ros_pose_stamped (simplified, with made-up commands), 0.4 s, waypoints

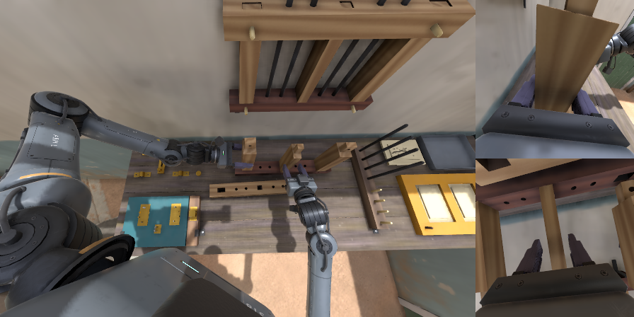R 480 -79 174, 74 45 -50, -51 86 1, 52. L 429 98 199, 49 -83 -26, -86 -51 0, 64. Base. Camera 207 26 812, 30 16 -94, 48 -88 0
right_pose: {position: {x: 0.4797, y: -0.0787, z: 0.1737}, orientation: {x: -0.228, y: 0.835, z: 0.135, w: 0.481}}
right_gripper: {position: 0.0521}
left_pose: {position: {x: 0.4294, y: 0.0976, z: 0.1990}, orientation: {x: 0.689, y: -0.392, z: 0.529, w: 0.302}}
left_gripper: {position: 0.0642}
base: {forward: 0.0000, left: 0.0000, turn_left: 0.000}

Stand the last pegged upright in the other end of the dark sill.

right_pose: {position: {x: 0.4802, y: -0.0791, z: 0.1742}, orientation: {x: -0.230, y: 0.834, z: 0.132, w: 0.483}}
left_pose: {position: {x: 0.4301, y: 0.0977, z: 0.1801}, orientation: {x: 0.688, y: -0.392, z: 0.530, w: 0.303}}
left_gripper: {position: 0.0543}
base: {forward: 0.0001, left: 0.0000, turn_left: 0.000}
